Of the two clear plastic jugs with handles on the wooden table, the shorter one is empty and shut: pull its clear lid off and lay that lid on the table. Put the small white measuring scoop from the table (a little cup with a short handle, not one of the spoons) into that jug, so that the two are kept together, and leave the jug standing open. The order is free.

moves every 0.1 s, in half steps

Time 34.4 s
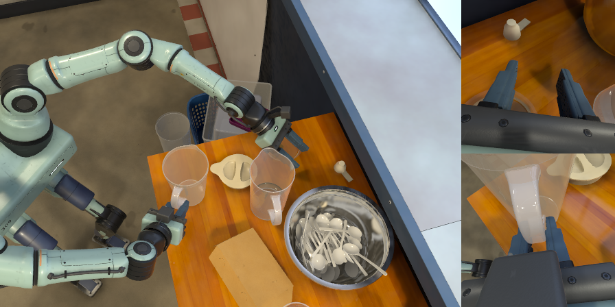C560 R465761362527554580595498470022e379705308 L545763397573556460452500412052e436715451

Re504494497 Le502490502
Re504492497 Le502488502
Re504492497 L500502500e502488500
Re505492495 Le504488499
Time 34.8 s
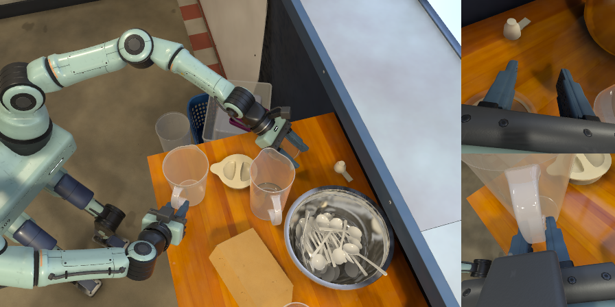C560 R465761362527554580595498470022e380704307 L545764397572556460452500412052e437714451

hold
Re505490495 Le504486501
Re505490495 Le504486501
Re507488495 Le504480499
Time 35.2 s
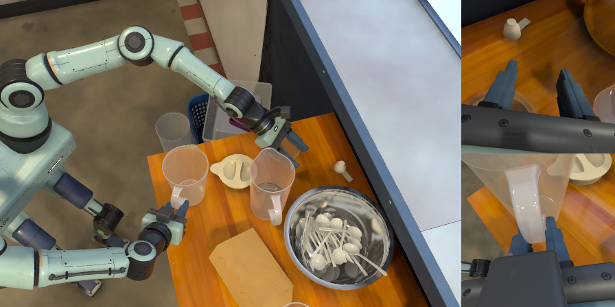C560 R465761362527554580595498470022e380702307 L545763397573556460452500412052e437711451

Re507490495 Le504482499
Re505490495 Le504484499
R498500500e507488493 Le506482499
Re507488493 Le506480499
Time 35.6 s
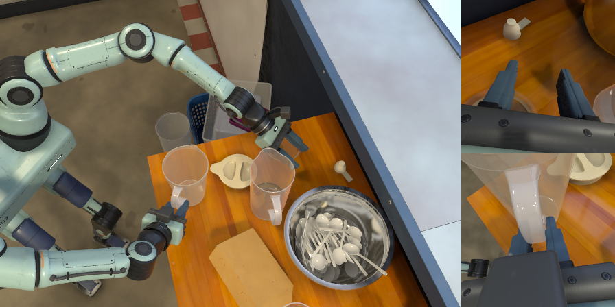C560 R465761362526554580595498470022e382700306 L545764397573556460452500412052e438708451

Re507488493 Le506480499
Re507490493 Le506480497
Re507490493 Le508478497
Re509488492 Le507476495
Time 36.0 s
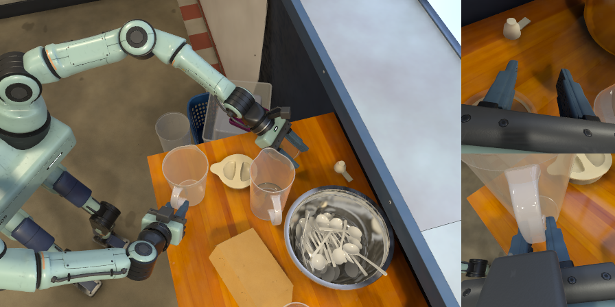C560 R465761362526554580595498470022e383698304 L545764397573556460452500412052e439705450

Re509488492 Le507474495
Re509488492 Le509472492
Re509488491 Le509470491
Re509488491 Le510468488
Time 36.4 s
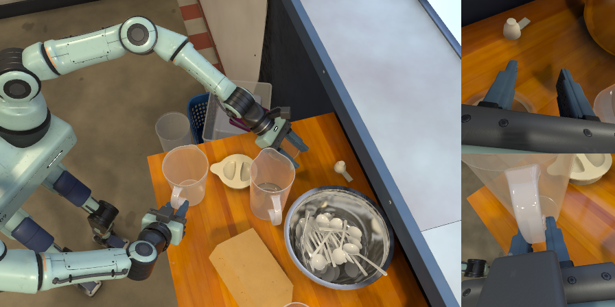C560 R465761362527554580595498470022e384696303 L545764397573556460452500412052e441700449

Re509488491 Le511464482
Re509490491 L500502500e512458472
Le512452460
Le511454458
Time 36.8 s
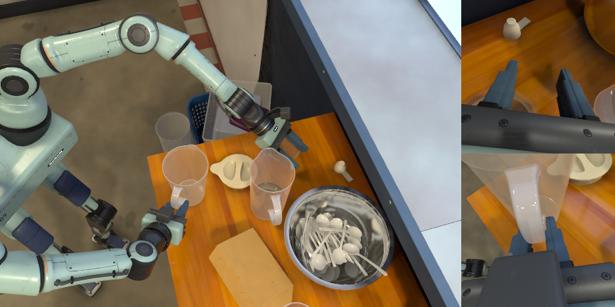C560 R465761362527554580595498470022e385694301 L545764397573556460452500412052e443693445

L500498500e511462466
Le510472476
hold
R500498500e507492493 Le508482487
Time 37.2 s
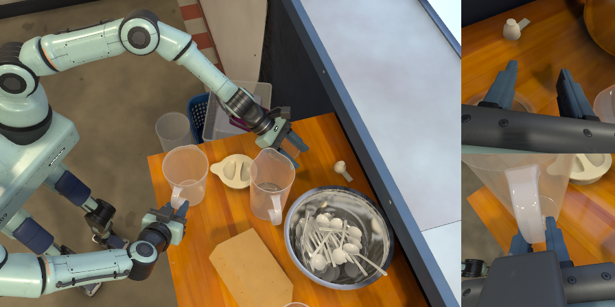C560 R465761362527554580595498470022e387692300 L546764397573556460452500412052e445688440

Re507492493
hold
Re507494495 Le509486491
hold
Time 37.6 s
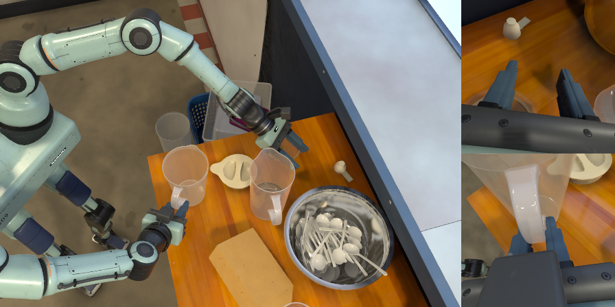C560 R465761362526554580595498470022e388691299 L545764397572556460452500412052e446686438

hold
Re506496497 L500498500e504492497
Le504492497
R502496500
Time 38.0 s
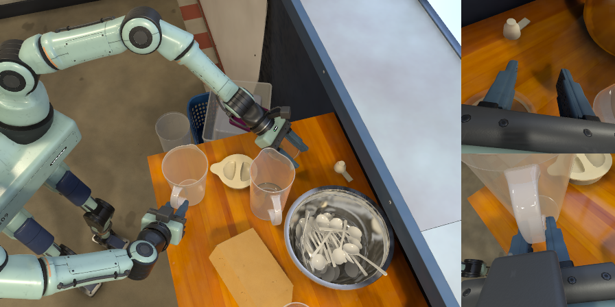C560 R465761362527554580595498470022e388690298 L545763397573556460452500412052e447684437

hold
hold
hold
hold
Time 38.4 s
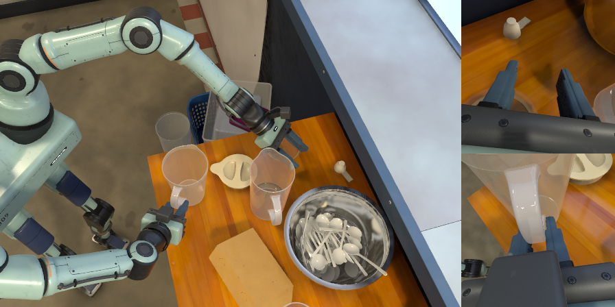C560 R465761362527554580595498470022e389690298 L545764397572556460452500412052e447684437

hold
hold
L475498508497508492490
L448498516492518487477
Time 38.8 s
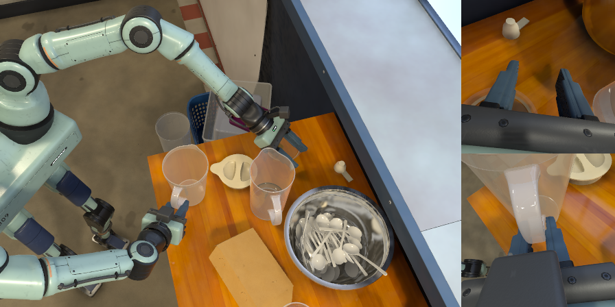C560 R465761362526554580595498470022e389690298 L543764397573554458450500413034e447683437

L423502527489526480500
L419506527487528480500
L436524520489522483500
L463538510
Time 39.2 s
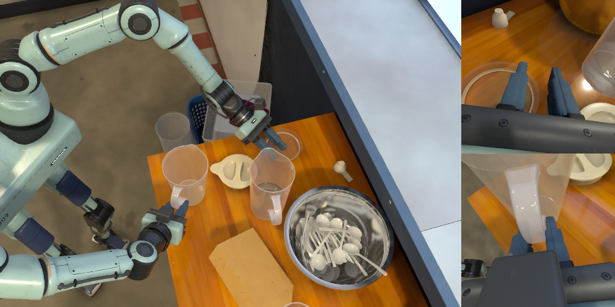C560 R465761362527554580595498470022e389690298 L531766402571543444438500422029e444681445

L486544502
L498536500
L500522500
hold
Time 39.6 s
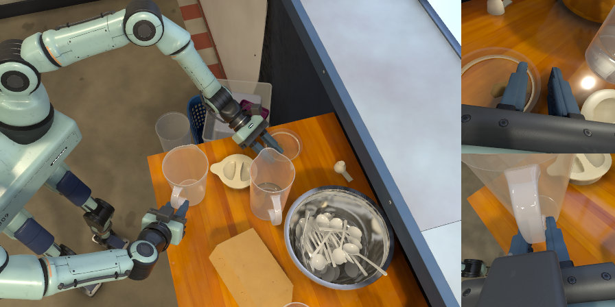C560 R465761362527554580595498470022e389690298 L530772402571542443437500422029e445686446

hold
L502500500500500500471
hold
hold
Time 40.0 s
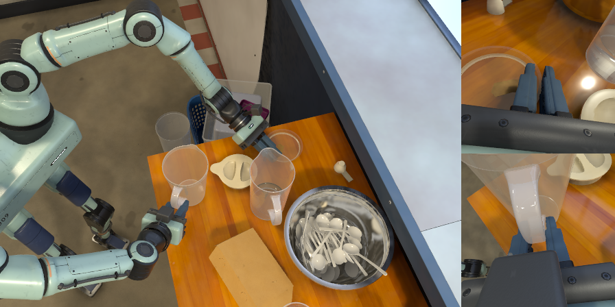C560 R465761362527554580595498470022e389690298 L530772402571542443437500422011e446687446

hold
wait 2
L506478499498498500500
L517458495492494503500
L546440486478480512500
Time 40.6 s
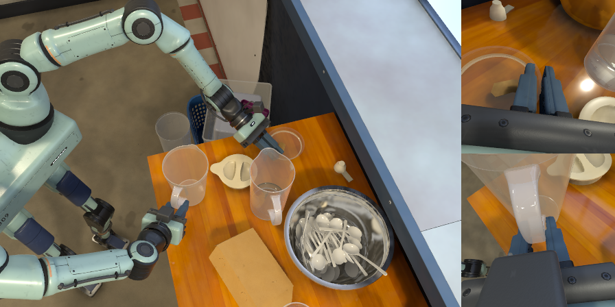C560 R465761362527554580595498470022e389690298 L532768402571542444439498421011e445685446

L571442476463464522500
L593444471450454528500
L596448468446450531500
L595454473450454526500
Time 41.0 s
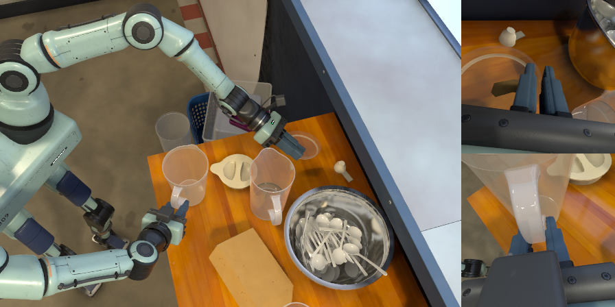C560 R465761362527554580595498470022e389690298 L547758397578539452464465413011e446686443

L589464474457462521500
L578480479470476513500
L567492485483486507500
R500500500 L556502495492492501500
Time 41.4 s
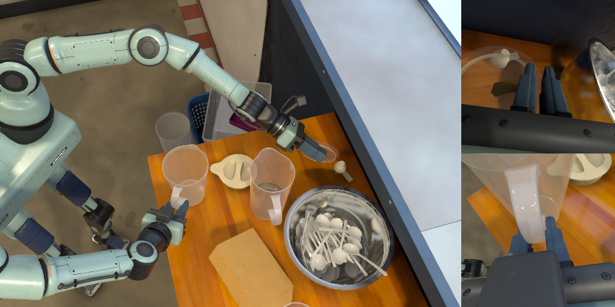C560 R465761362527554580595498470022e389690298 L560754393582538457480448417011e449696438

L551508502
L545510501
L532504495
L515500492
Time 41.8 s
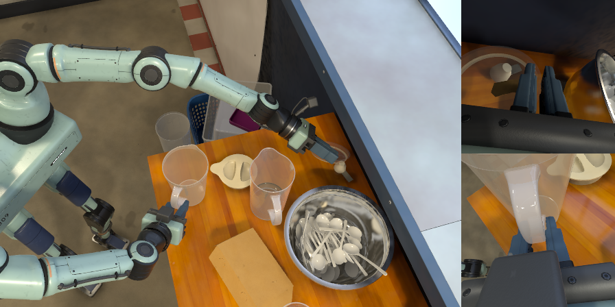C560 R465761362527554580595498470022e389690298 L567756393582537457481448417011e450706428

hold
L500500500
hold
hold
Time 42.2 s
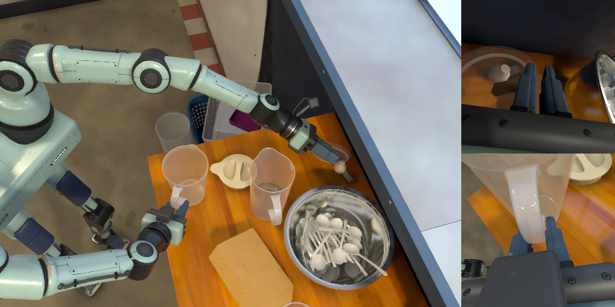C560 R465761362527554580595498470022e389690298 L568755392583537458481447417011e450707426

L499504492500500502500
L495508485
L492510477501504506500
L490508473501506508500
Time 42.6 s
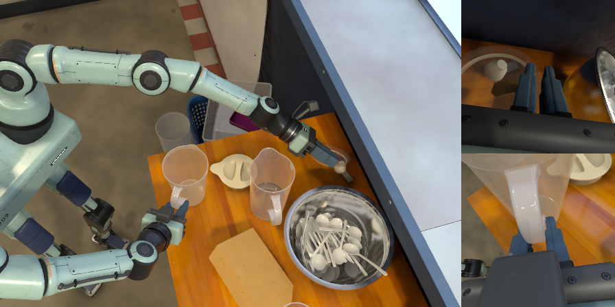C560 R465761362527554580595498470022e389690298 L567757390581539457481447417011e450707425

L483504470504510514500
L478500467507512517500
L473500468511516520500
L471500470513518520500
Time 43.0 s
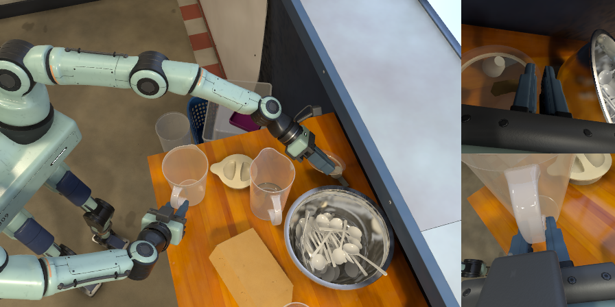C560 R465761362527554580595498470022e389690298 L563757384573549453480449416011e450704421

L468500475513518520500
L466500477515518518500
L463500482515522516500
L461500486512528512500
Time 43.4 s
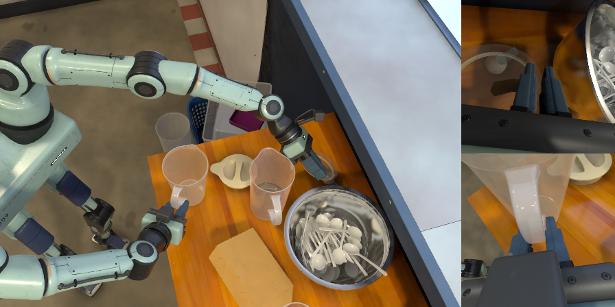C560 R465761362527554580595498470022e389690298 L557757380562560450475455415011e450700417

L463500496507532507500
L465500499504532501500
L476500502502522500500
hold
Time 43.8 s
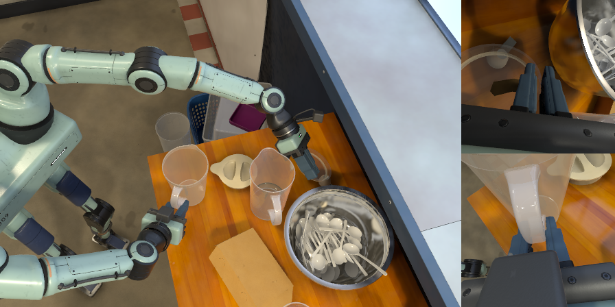C560 R465761362527554580595498470022e389690298 L552757380552563442462456419011e450699419

hold
hold
L498492514500502498500
L493488530501504494500
L480498552505510481500
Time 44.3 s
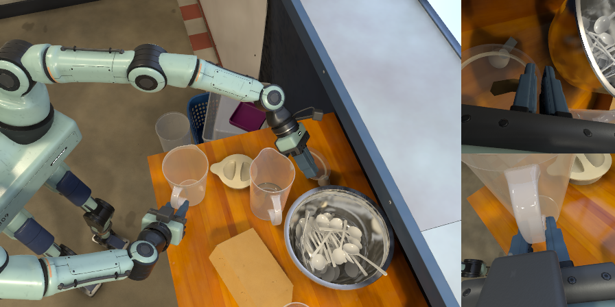C560 R465761362526554580595498470022e389690298 L551756382551562441460457419011e450696421

L465518560509516468500
L452532568513522457500
L448534569515524453500
L446536569518522450500
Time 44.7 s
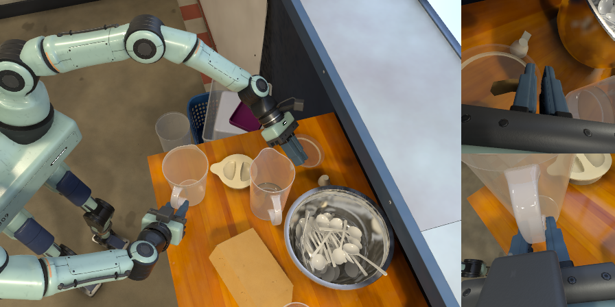C560 R465761362526554580595498470022e389690298 L544760393558554439444473422011e448687437

L450538565517520455500e472520618
L457540549513514466500e476532593
L467542534509510478500
L478542516
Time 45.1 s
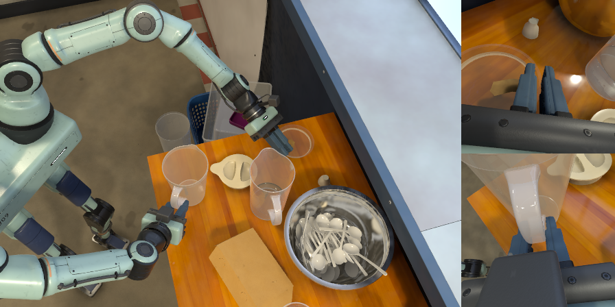C560 R465761362527554580595498470022e389690298 L536767403563546438433493426011e444692454

L485538508501502496513
L492524503
L498512502
hold
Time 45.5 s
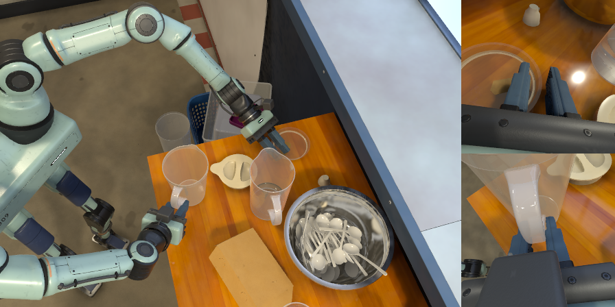C560 R465761362527554580595498470022e389690298 L535772404564545437432494427024e443696456

hold
hold
hold
L502474500
L507452495502496500510
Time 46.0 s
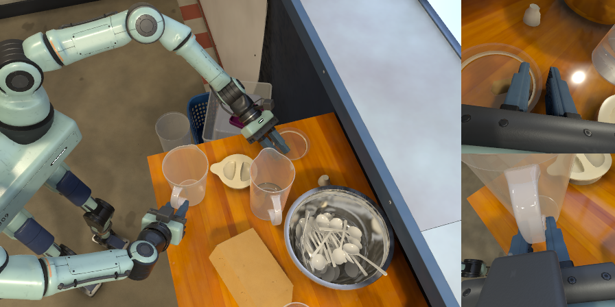C560 R465761362527554580595498470022e389690298 L535771404564545437432494427024e443695456

L535446476504484499500
L560464456506472501519
L572484444507466503500
L566498447507468503500e527506417
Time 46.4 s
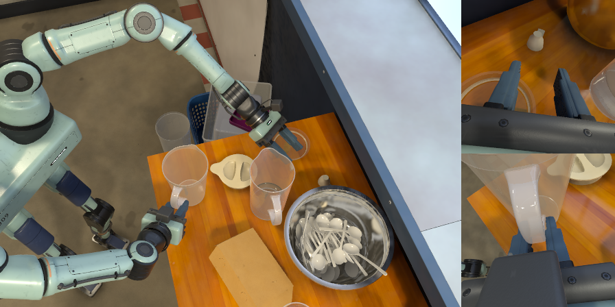C560 R465761362527554580595498470022e389690298 L543764398571547448443496418045e445693452

L559502454507470503507e529492388
L560500456506470499500
L562494458506470497500
L548494468506478497500
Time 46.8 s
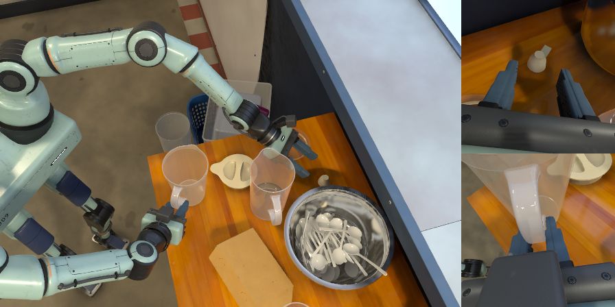C560 R465761362527554580595498470022e389690298 L553764390579549462458498409052e449692432

L528494483
hold
hold
hold
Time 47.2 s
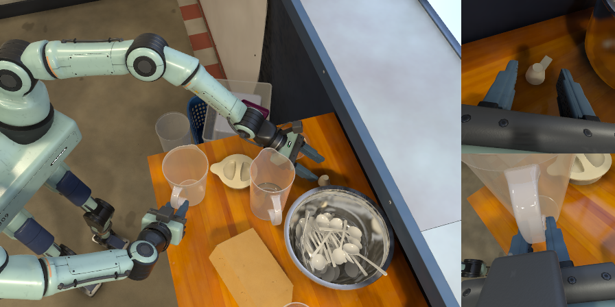C560 R465761362527554580595498470022e389690298 L557764388581549467462500407052e449693425

L513514492
L526526486498500498497
L532536485
L530532487498500498497
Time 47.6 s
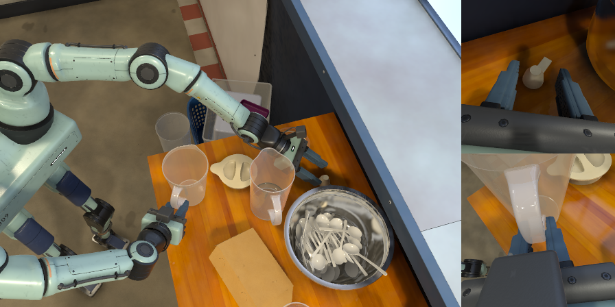C560 R465761362527554580595498470022e389690298 L560767386581548467462500407049e450702424

L523526482500502498500
L519526495500500500500
L513520504
L508512513
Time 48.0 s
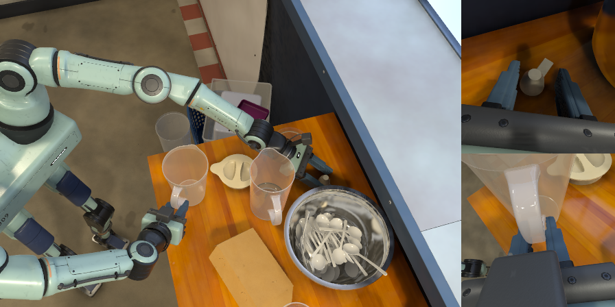C560 R465761362527554580595498470022e389690298 L563772384581549467462500407048e448717423

hold
L500500500500500500496
L500500498
hold
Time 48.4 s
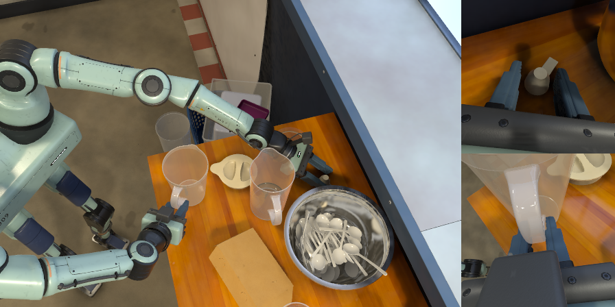C560 R465761362527554580595498470022e389690298 L564772385581549467462500407044e448719423

L500498498500500500496
hold
L500500500500500498496
hold
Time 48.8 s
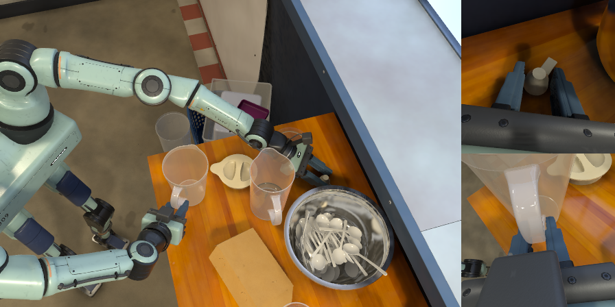C560 R465761362527554580595498470022e389690298 L564772385581548467462500407036e448718423

L500500500500500500496
hold
L500498500500500500496
hold
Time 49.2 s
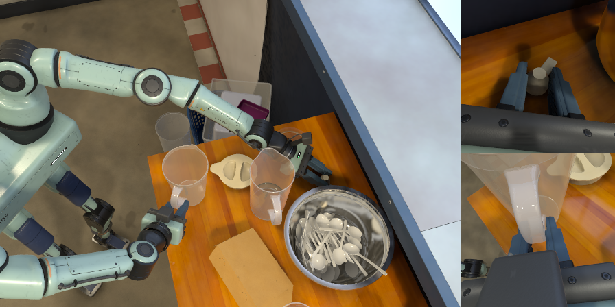C560 R465761362527554580595498470022e389690298 L564772385581548467462500407030e448718423

L500500500500500500496
hold
hold
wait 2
L495486493500500498500
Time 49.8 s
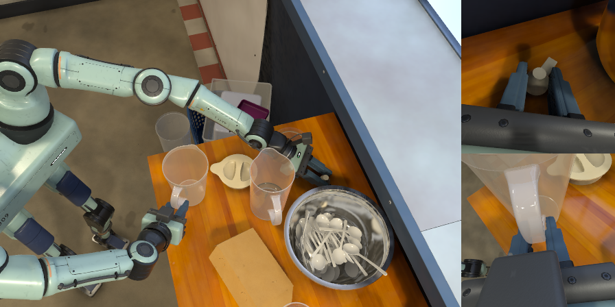C560 R465761362527554580595498470022e389690298 L564772385581548467462500407029e448718423

L488478500
L481470507500500500500
L471470523
L453462536
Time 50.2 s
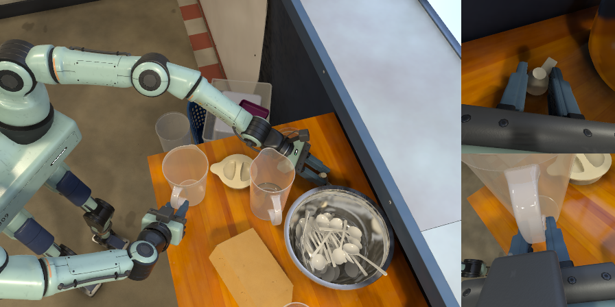C560 R465761362527554580595498470022e389690298 L561768385581548466462500408029e450705424

L437452551
L418440560505500505500
L405432554510502511500
L394420533519508519500
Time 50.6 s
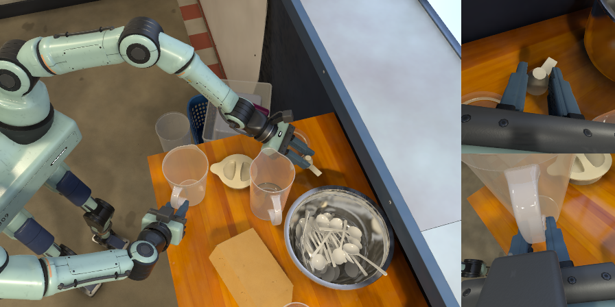C560 R465761362526554580595498470022e389690298 L548758394580550468462501407029e447679427

L387412516527512528500
L383404501534516533500
L380404495536518537500
L376406487537520539500
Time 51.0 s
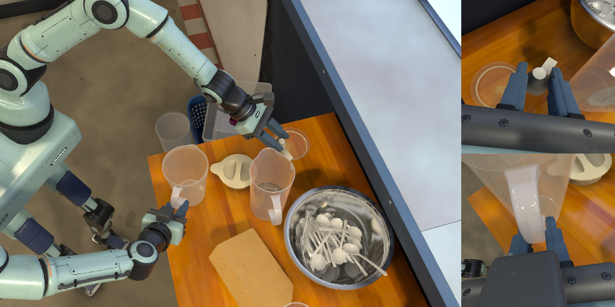C560 R465761362526554580595498470022e389690298 L528742397568568473455509411029e434654430

L374410482537522543500
L370418470536526545500
L364428461536528547500
L360440450534528549500
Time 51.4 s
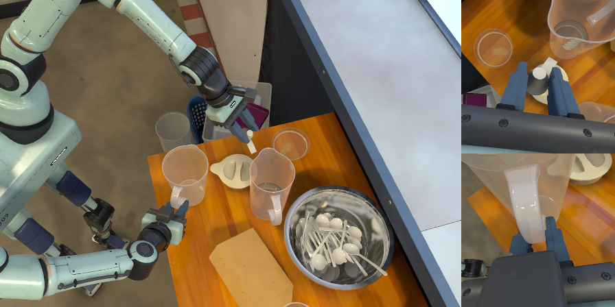C560 R465761362527554580595498470022e389690298 L506728393545587481441514420029e421641435

L356448438535530551500
L355456430531530552500
L363468431528530550500
L387498441521526543500
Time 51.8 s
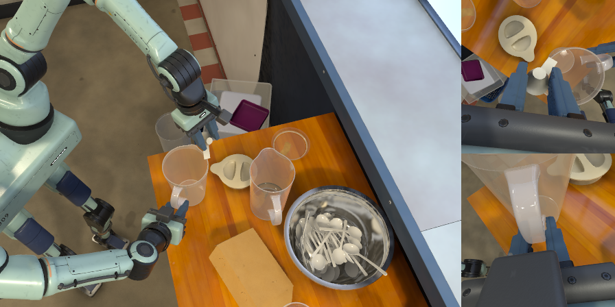C560 R465761362527554580595498470022e389690298 L481720382515599494426507434029e418638431

L418530456515520532500
L453564475509512519500
L480582489
L495592497
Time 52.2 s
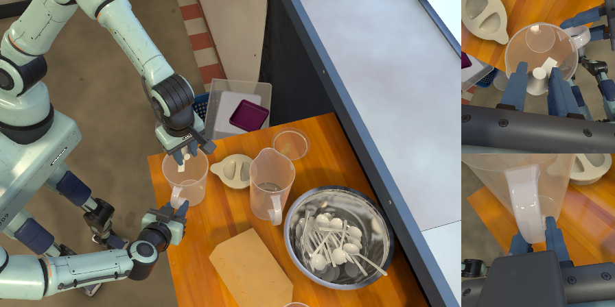C560 R465761362527554580595498470022e389690298 L471728377500600500419500441029e423641427

L500594500
L500594500
L500590500
L500576500
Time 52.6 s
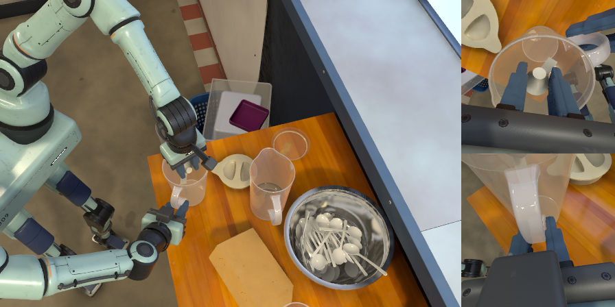C560 R465761362527554580595498470022e389690298 L471744377500600500419500441029e428647424

L500560500
L500548500
L500540498500500500513
L500526500
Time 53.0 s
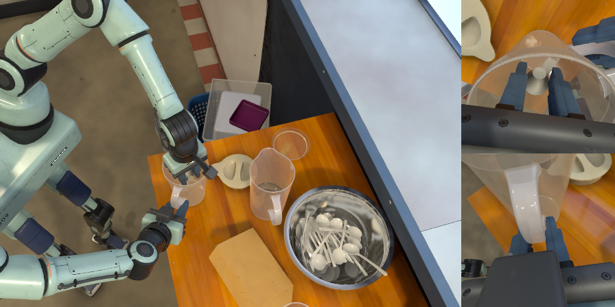C560 R465761362527554580595498470022e389690298 L471754377500600500419500441042e432651423

hold
hold
hold
hold
L500474500
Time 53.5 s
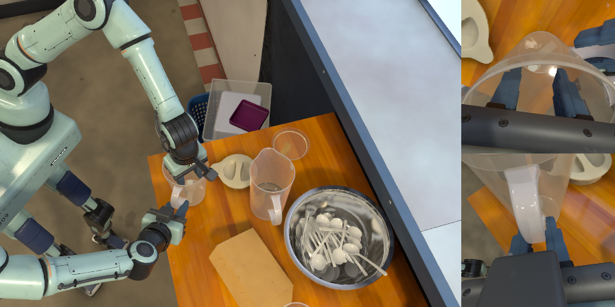C560 R465761362527554580595498470022e389690298 L471756377500600500419500441042e432652422

R500500500500498500524 L500446500
L500414500
L500398500
L500388500
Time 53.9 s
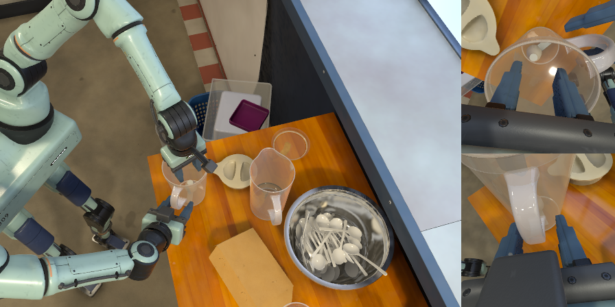C560 R465761362526554580596498471046e389690298 L471744377500600500419500441042e428646425

R499498496 L499386504
R493484479 L495388521
R485468456 L491392544
R474450437 L487400571
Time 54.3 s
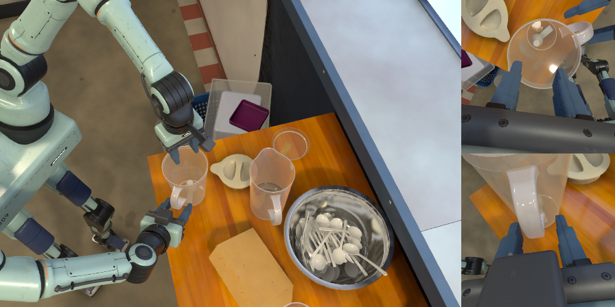C560 R464759359526554580595498470046e387688296 L470724380500600500419500441042e420639429

R463436435 L483412586
R449416458 L485428581
R437402486 L486446565
R436406508 L492468540
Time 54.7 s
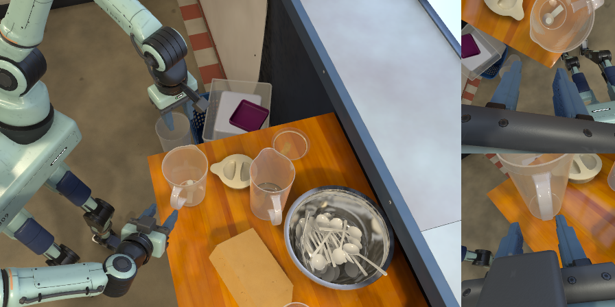C560 R456745351526554580595498470046e377676291 L467710393500600500419500441042e409632437

R447424511
R467454507 L501498504500500500500
L502500500
hold
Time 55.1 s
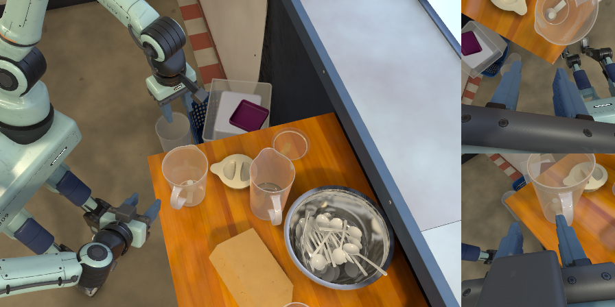C560 R449735352526554580595498470046e370667290 L467708396500600500419500441042e407631438

hold
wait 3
R500502500
hold
hold
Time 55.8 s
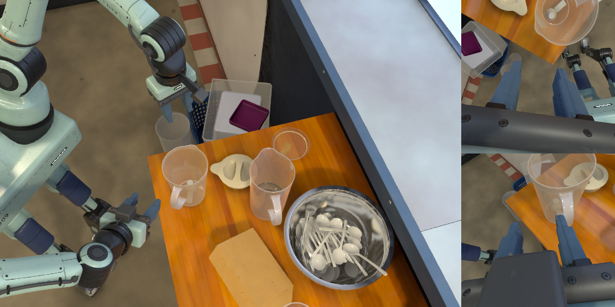C560 R449735352526554580596498471046e370667290 L467708396500600500419500441042e407631438

hold
hold
hold
hold
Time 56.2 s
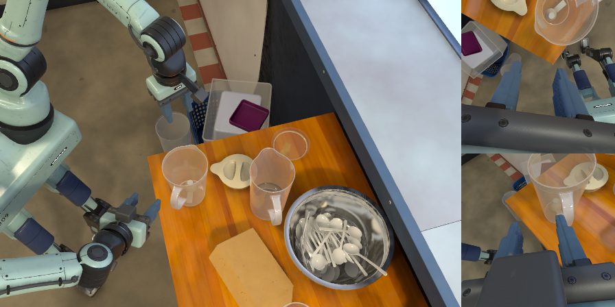C560 R449735352526554580596498470046e370667290 L467708396500600500419500441042e407631438

hold
hold
